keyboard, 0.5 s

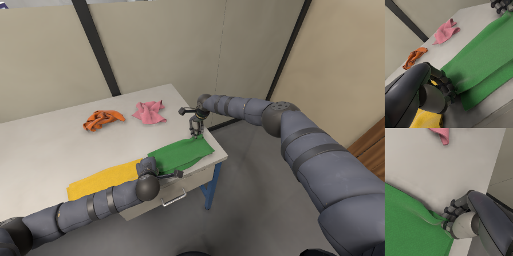R 17 601 544, 7 92 -37, -37 37 85, 2, tips 17 40 124, 24 58 126, 4 57 126, -12 51 122, -27 53 110. L -167 612 344, -8 97 23, 32 24 -92, 4, tips 16 -42 121, 21 -59 124, 4 -62 124, -13 -60 122, -28 -62 109. Base. Head -10 45. Camera 1427, 0 71 71, 100 0 0

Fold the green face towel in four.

R> x2 L> a1 r1 w2 i2 j1 x4 thumb 1 -12 -5 index 0 8 -3 middle 0 5 -1 ring 0 2 0 little 0 3 0
